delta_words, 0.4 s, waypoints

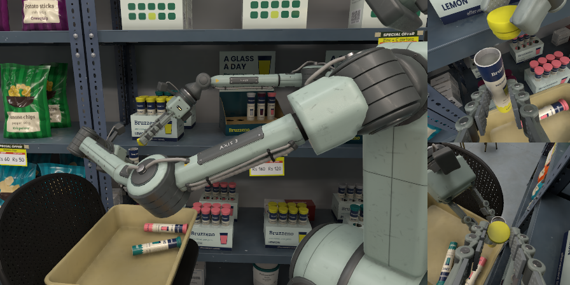R -210 244 969, -73 67 -16, -20 1 98, 33. L -255 341 948, 26 56 79, 95 0 -31, 27. Camera 1028, 0 26 96, 100 0 0

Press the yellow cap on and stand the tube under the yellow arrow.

R left 22 down 2 near 4 ccw 1 close 10 L right 0 close 10
